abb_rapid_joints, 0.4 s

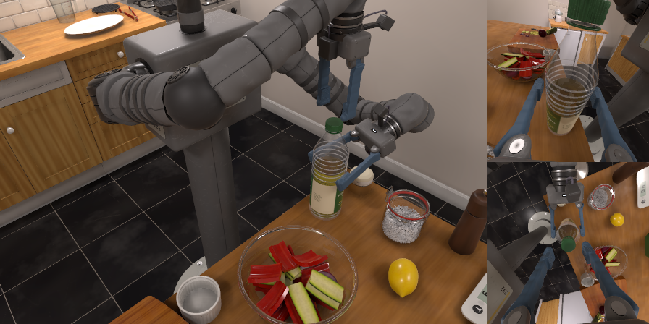R joints 108 3 -71 85 -128 143 131, 423 80 317, 0 0 -100, 99 -15 0, 61. L joints 31 34 -20 109 -101 106 -87, 423 77 142, -25 -91 -34, -97 26 0, 102. Camera 845 -486 728, -62 46 -63, 63 77 -6
T_ROB_R: MoveAbsJ [108.4,2.6,-71.1,84.9,-128.4,142.6,131.3], vmax, fine, tool0;
T_ROB_R: g_MoveTo 61.0;
T_ROB_L: MoveAbsJ [30.9,34.1,-19.7,109.2,-101.2,105.6,-87.2], vmax, fine, tool0;
T_ROB_L: g_MoveTo 102.0;

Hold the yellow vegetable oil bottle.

T_ROB_R: MoveAbsJ [108.4,2.6,-71.1,84.8,-128.3,142.6,131.3], vmax, fine, tool0;
T_ROB_L: g_MoveTo 73.0;
